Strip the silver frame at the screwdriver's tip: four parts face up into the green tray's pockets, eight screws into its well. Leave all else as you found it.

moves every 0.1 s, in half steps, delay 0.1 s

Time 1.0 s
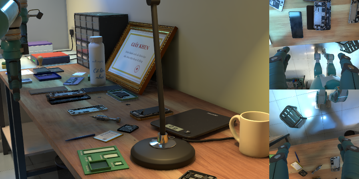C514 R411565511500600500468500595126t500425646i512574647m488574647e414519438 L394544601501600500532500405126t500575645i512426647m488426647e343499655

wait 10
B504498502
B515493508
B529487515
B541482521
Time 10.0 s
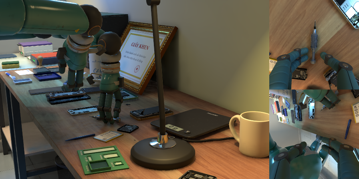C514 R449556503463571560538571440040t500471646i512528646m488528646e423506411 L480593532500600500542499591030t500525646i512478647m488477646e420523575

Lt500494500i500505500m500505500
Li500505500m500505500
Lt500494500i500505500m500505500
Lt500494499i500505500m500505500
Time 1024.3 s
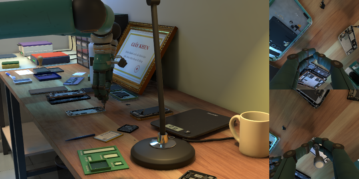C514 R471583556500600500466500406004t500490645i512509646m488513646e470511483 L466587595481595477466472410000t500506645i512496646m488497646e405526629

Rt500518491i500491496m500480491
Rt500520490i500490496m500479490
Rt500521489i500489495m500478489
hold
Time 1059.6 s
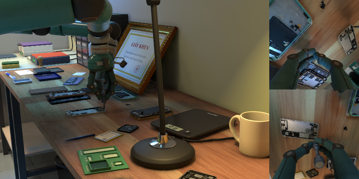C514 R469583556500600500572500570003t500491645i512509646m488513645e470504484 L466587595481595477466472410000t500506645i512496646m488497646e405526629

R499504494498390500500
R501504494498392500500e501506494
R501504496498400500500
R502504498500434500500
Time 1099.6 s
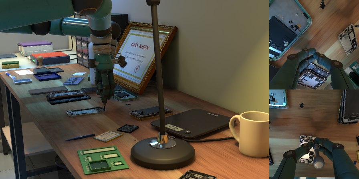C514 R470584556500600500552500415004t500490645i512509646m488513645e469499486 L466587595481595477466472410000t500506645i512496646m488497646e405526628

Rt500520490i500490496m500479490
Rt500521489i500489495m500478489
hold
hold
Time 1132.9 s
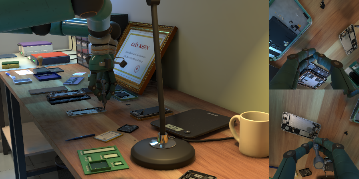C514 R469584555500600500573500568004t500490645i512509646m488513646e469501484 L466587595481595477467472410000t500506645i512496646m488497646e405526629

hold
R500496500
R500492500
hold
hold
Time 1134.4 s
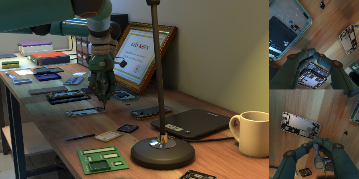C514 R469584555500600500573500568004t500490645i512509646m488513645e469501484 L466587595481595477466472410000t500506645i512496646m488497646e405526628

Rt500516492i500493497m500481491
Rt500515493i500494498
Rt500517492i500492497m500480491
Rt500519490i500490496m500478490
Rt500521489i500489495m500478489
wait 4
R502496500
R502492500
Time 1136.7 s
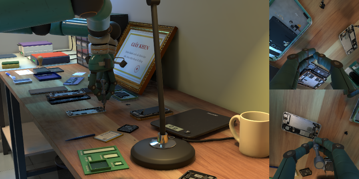C514 R469584555500600500573500568004t500490645i512509646m488513646e469501484 L466587595481595477466472410000t500506645i512496646m488497646e405526629

Rt500520490i500490496m500478490
Rt500521489m500478489
hold
Rt500520489
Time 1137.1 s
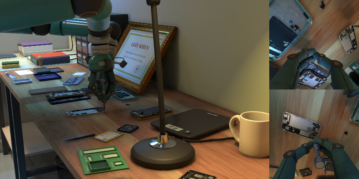C514 R469584555500600500573500568003t500491645i512509646m488513645e469501484 L466587595481595477467472410000t500506645i512496646m488497646e405526628

hold
hold
hold
hold
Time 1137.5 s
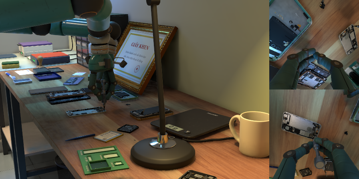C514 R469584555500600500573500569003t500491645i512509646m488513645e469501484 L466587595481595477466472410000t500506645i512496646m488497646e405526628

hold
hold
hold
hold
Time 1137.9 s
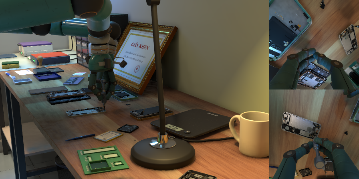C514 R469584555500600500573500569003t500491645i512509646m488513645e469501484 L466587595481595477466472410000t500506645i512496646m488497646e405526628

R500504498500470500500
R499504496500438500500e500500500
R499504494498416500500
R499504496498402500500
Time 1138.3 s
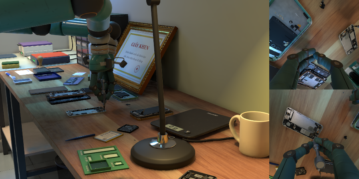C514 R469584555500600500550500587003t500491645i512509646m488513645e469501484 L466587595481595477466472410000t500506645i512496646m488497646e405526628

R501504496498396500500
R501504494498396500500e501504494
R501504496500396500500
R502504498500394500500
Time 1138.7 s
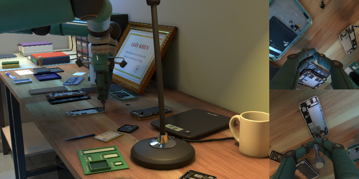C514 R469584554500600500478500598003t500491645i512509646m488513645e469503482 L466587595481595477466472410000t500506645i512496646m488497646e405526629

R504504497498394500500e500504500
R504504497498402500500
R502504500498436500500
hold
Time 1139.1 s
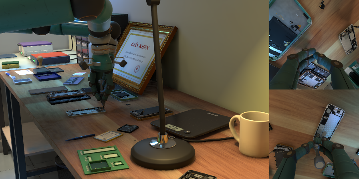C514 R470584554500600500419500559003t500491645i512509646m488513645e469504482 L466587595481595477467472410000t500506645i512496646m488497646e405526628

R500504500500496500500
hold
R500504498
hold
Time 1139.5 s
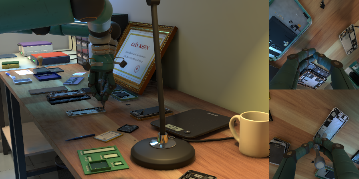C514 R470584554500600500416500555003t500491645i512509646m488513645e469504482 L466587595481595477467472410000t500506645i512496646m488497646e405526628

hold
hold
hold
hold
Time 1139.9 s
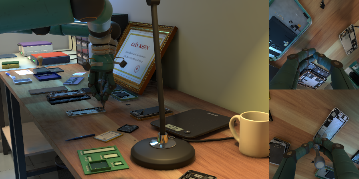C514 R470584554500600500416500555003t500491645i512509646m488513645e469504482 L466587595481595477466472410000t500506645i512496646m488497646e405526628

hold
hold
hold
hold
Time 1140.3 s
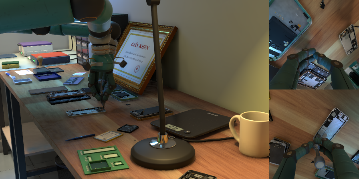C514 R470584554500600500416500555003t500491645i512509646m488513645e469504482 L466587595481595477466472410000t500506645i512496646m488497646e405526628

R502504500500476500500
R502504500498450500500
R502504500498432500500
R502504500500422500500e501502504
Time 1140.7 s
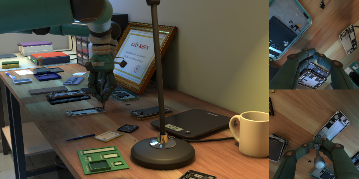C514 R470583554500600500406500533003t500491645i512509646m488513645e470505482 L466587595481595477467472410000t500506645i512496646m488497646e405526628

R504504501500416500500
R504504501498414500500
R504504501498414500500
R502504502500416500500e500502502
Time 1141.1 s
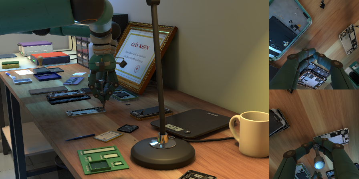C514 R471583554500600500404500473003t500491645i512509646m488513645e470506482 L466587595481595477466472410000t500506645i512496646m488497646e405526629

R502504502500416500500
R500504502498414500500
R501504504498414500500e500506502
R500504502500420500500
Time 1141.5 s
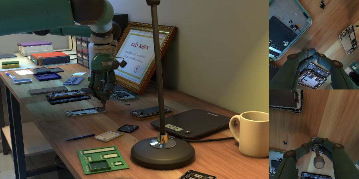C514 R471583555500600500438500421003t500491645i512509646m488513645e470506483 L466587595481595477466472410000t500506645i512496646m488497646e405526629

R500504502500450500500
R500504500500482500500
Ri500489495
hold
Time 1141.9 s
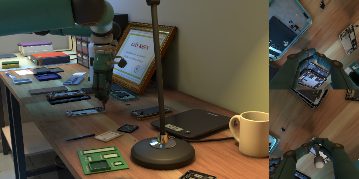C514 R471583555500600500465500406003t500491645i512509646m488513645e470507483 L466587595481595477467472410000t500506645i512496646m488497646e405526628

hold
hold
hold
hold
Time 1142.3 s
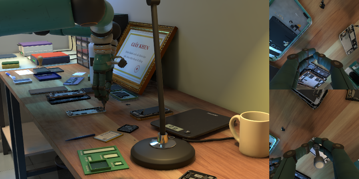C514 R471583555500600500465500406003t500491645i512509646m488513645e470507483 L466587595481595477466472410000t500506645i512496646m488497646e405526628

hold
hold
hold
hold
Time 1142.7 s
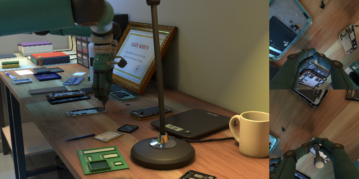C514 R471583555500600500465500406003t500491645i512509646m488513645e470507483 L466587595481595477466472410000t500506645i512496646m488497646e405526628

hold
R500500500
R500498500
hold
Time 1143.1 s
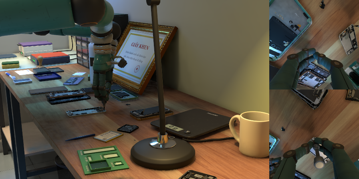C514 R471583555500600500465500406003t500491645i512509646m488513645e470507483 L466587595481595477466472410000t500506645i512496646m488497646e405526628

R500498502t500515493i500494498m500482492
Rt500513494i500495498
R500502500
R500504500t500514493
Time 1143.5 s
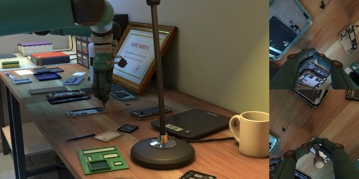C514 R471583555500600500464500407004t500490645i512509646m488513645e470507483 L466587595481595477466472410000t500506645i512496646m488497646e405526628

R500504500
Rt500516492i500493497m500481491
Rt500519490i500491496m500479490
Rt500521489i500489495m500478489
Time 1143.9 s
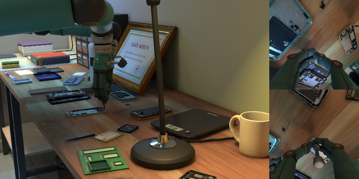C514 R471583555500600500464500407004t500490645i512509646m488513645e470507483 L466587595481595477466472410000t500506645i512496646m488497646e405526628

hold
hold
hold
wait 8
R500500500
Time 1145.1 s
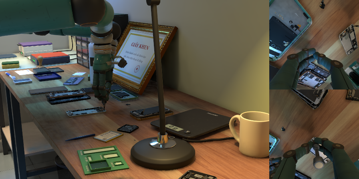C514 R471583555500600500464500407003t500490645i512509646m488513645e470507483 L466587595481595477466472410000t500506645i512496646m488497646e405526628

R500498500
Rt500518491i500492497m500480491
R500498498t500514493i500495498m500483492
R500500498
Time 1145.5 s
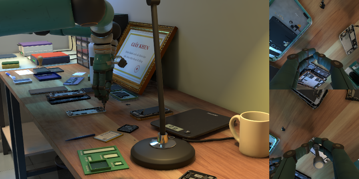C514 R471583555500600500464500407003t500490645i512509646m488513645e470507483 L466587595481595477466472410000t500506645i512496646m488497646e405526628

R500504500
hold
R500504500
Rt500517492i500493497m500481492
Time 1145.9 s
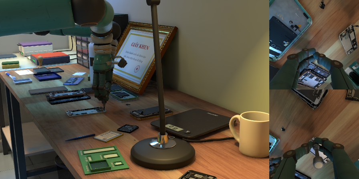C514 R471583555500600500464500407004t500490645i512509646m488513645e470507483 L466587595481595477466472410000t500506645i512496646m488497646e405526628

Rt500519490i500491496m500480490
Rt500521489i500489495m500478489
hold
Ri500490496
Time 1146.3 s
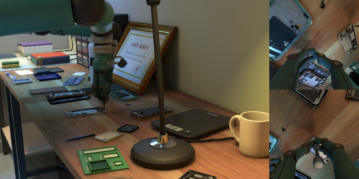C514 R471583555500600500464500407003t500490645i512509646m488513645e470507483 L466587595481595477467472410000t500506645i512496646m488497646e405526628

hold
hold
hold
hold
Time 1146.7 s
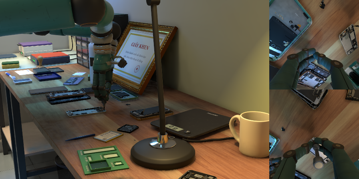C514 R471583555500600500464500407003t500490645i512509646m488513645e470507483 L466587595481595477467472410000t500506645i512496646m488497646e405526628

hold
hold
hold
hold
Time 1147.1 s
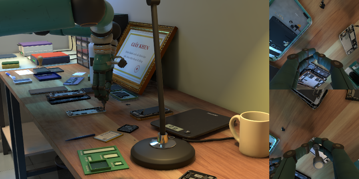C514 R471583555500600500464500407003t500490645i512509646m488513645e470507483 L466587595481595477466472410000t500506645i512496646m488497646e405526628

hold
R500502500
R500498500
hold
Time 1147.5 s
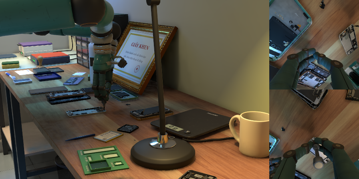C514 R471583555500600500464500407003t500490645i512509646m488513645e470507483 L466587595481595477466472410000t500506645i512496646m488497646e405526628

Rt500518491i500492497m500480491
R500500500t500514493i500495498m500483492
R500502500m500483493
R500504500
R500504500
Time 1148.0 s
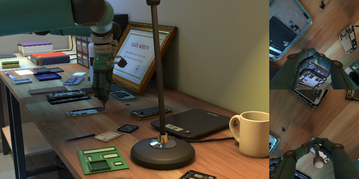C514 R471583555500600500464500407004t500490645i512509646m488513645e470507483 L466587595481595477466472410000t500506645i512496646m488497646e405526628

Rt500516492i500494497m500482492
Rt500518491i500492497m500480491
Rt500520490i500490496m500479490
Rt500521489m500478490
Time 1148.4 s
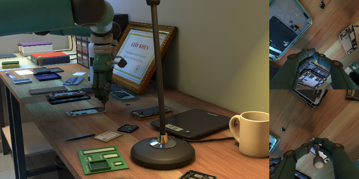C514 R471583555500600500464500407003t500490645i512509646m488513645e470507483 L466587595481595477467472410000t500506645i512496646m488497646e405526628

hold
hold
hold
hold
